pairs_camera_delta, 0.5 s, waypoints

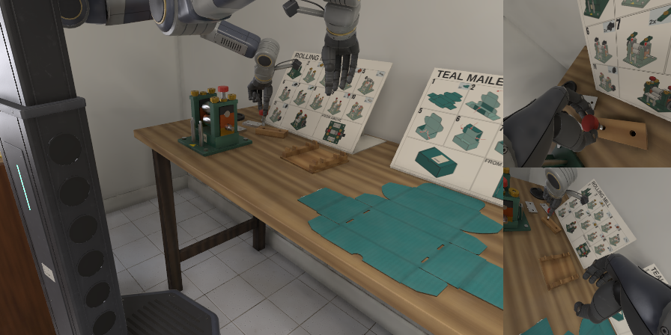R 184 -190 827, 0 91 41, 27 -39 88, 44, tips 15 17 124, 22 76 126, 4 76 126, -13 76 121, -27 78 109. L 44 -201 1246, 0 91 41, 15 41 -90, 24, tips 15 -27 124, 24 -65 125, 7 -67 125, -10 -40 60, -21 -40 55. Base. Camera 411, 0 -91 -41

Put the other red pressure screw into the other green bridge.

R: position x=-1 y=+0 z=+0 thumb thumb_x=+0 thumb_y=+0 thumb_z=+0 index index_x=+0 index_y=+1 index_z=+0 middle middle_x=+0 middle_y=+0 middle_z=+0 little little_x=+0 little_y=+0 little_z=+0 | L: position x=-57 y=-74 z=-51 rotation rx=+0.1 ry=-0.2 rz=+0.4 grip=-16 thumb thumb_x=+2 thumb_y=-17 thumb_z=-5 index index_x=-2 index_y=+10 index_z=-3 middle middle_x=-1 middle_y=+8 middle_z=-3 ring ring_x=+0 ring_y=-1 ring_z=-4 little little_x=+0 little_y=-1 little_z=-3 | base forward=+0 left=+0 turn_left=+0.0
